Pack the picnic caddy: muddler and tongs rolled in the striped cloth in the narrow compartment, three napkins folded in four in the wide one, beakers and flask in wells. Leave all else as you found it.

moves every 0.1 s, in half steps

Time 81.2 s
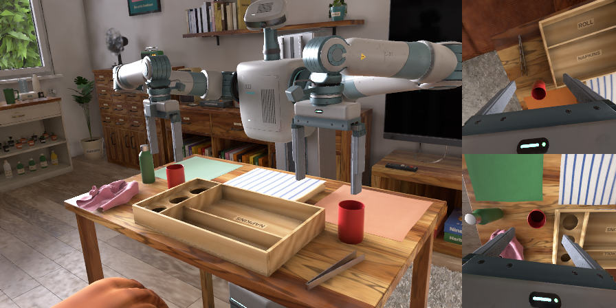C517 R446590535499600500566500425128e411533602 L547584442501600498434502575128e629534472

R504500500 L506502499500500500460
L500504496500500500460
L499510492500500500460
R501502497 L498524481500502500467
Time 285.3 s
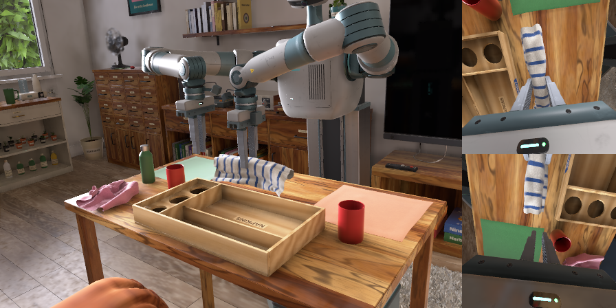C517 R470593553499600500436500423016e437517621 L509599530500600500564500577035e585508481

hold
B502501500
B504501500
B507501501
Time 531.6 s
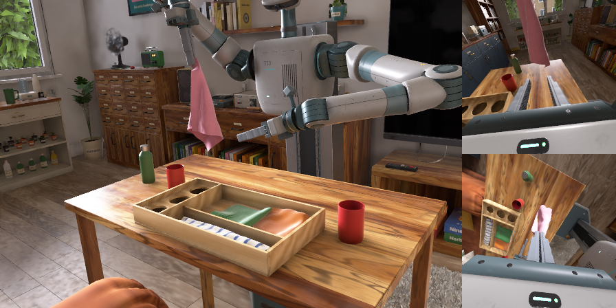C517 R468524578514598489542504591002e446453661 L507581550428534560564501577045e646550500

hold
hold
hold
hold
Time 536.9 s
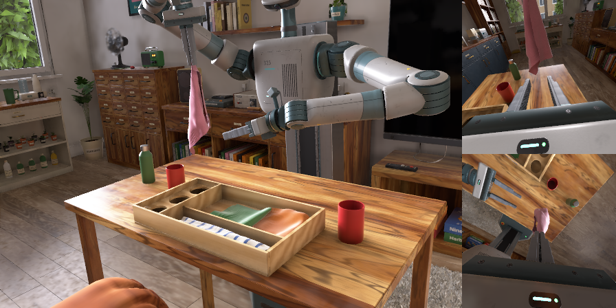C517 R468524578507599512403504525002e438469640 L495581560427532560564500577045e633552496

hold
hold
hold
hold
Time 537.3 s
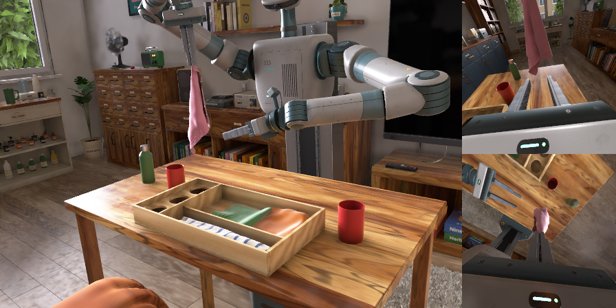C517 R468524578507599512403504526002e438469640 L495581560427532560564500577045e633552496

hold
hold
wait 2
R500500497498500501500
R499500496497500503500
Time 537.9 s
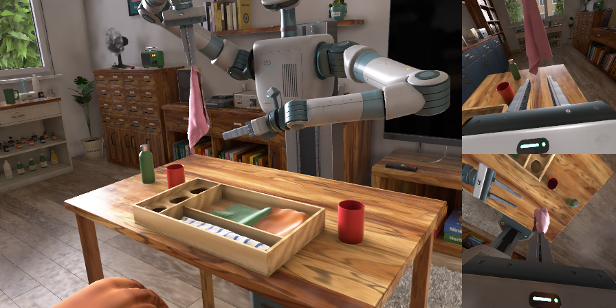C517 R468524578507599512403504526002e438469640 L495581560427532560564500577045e633552496

R496500495490500503500
R495498494484498506500e458516587
R491498492476498509500
R487498490470496511500
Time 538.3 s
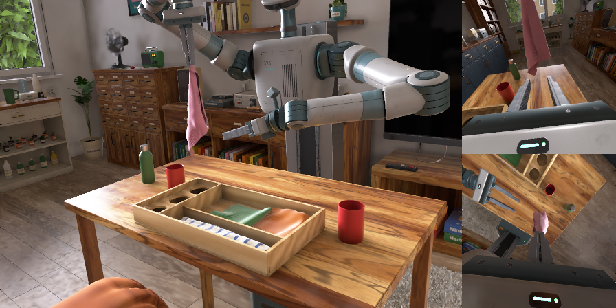C517 R466524577503600502403502525002e437468644 L495581560427532560564500577045e633552496

R485498489466496512500
R483500488465494514500
R481500487465494514500
R483498486465494514500
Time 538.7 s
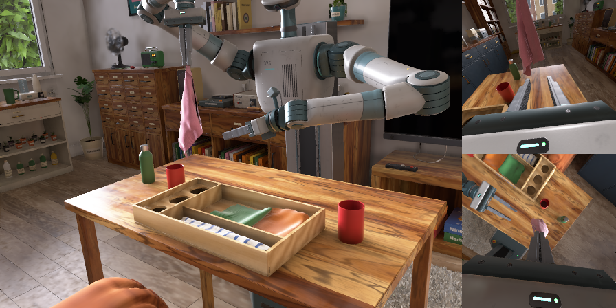C517 R463524576496598483402500521002e434468653 L495581560427532560564500577045e633552496

R483498486465494514500
R484498487465492514500
R483500488463492515500
R483500488464490516500
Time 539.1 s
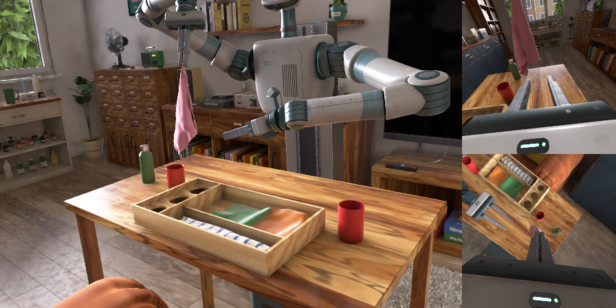C517 R460524574489592463402496518002e430471662 L495581560427532560564500577045e633553496

R484500487466490515500
R484498487469490515500e455562618
R487500487472492513500
R490498490476494512500
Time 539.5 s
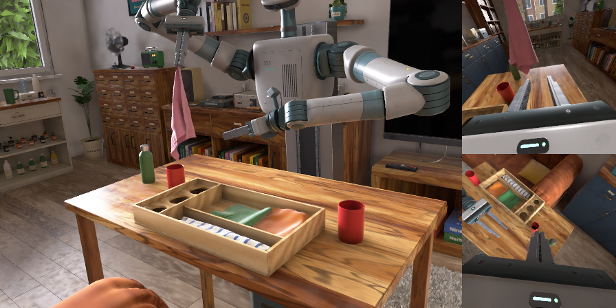C517 R457524572484583446402490514002e427474670 L495581560427532560564500577045e633553496

R496500493484496508500
R498500494489496506500
hold
hold
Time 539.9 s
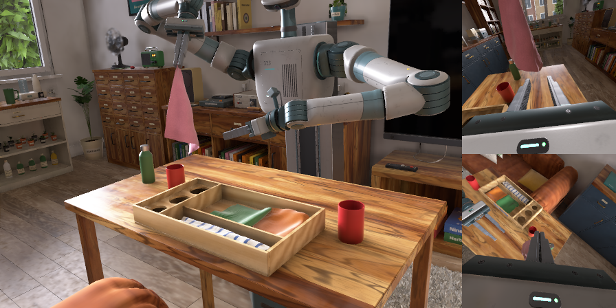C517 R456524572482579441402488513002e426476673 L495581560427532560564500577045e633553496

hold
hold
hold
hold
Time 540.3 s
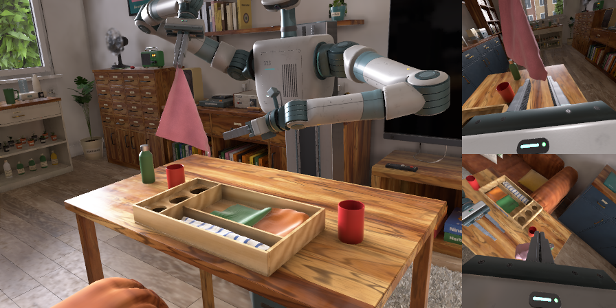C517 R456524572482579441402488513002e426476673 L495581560427532560564500577045e633553496

hold
hold
hold
hold
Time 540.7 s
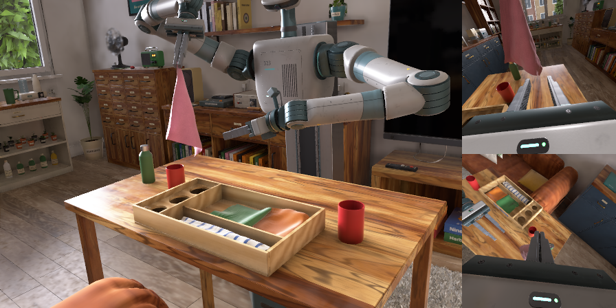C517 R456524572482579441402488513002e426476673 L495581560427532560564500577045e633553496

hold
hold
hold
hold
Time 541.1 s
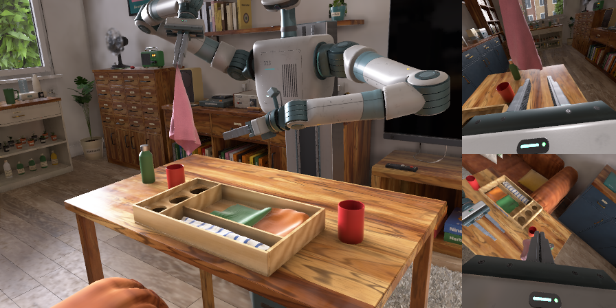C517 R456524572482579441402488513002e426476673 L495581560427532560564500577045e633553496

hold
hold
hold
hold
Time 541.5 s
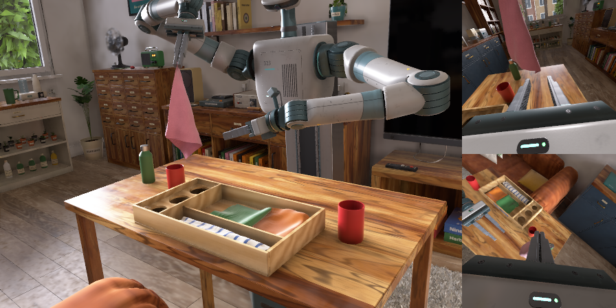C517 R456524572482579441402488513002e426476673 L495581560427532560564500577045e633553496

hold
hold
hold
hold
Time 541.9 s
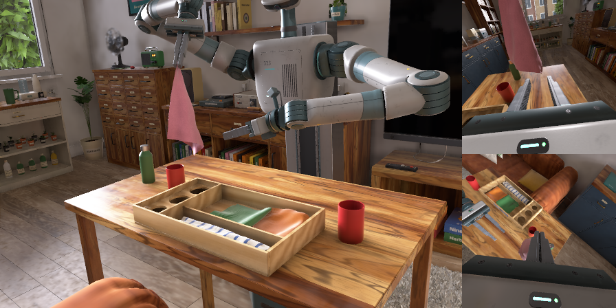C517 R456524572482579441402488513002e426476673 L495581560427532560564500577045e633553496

hold
hold
hold
hold
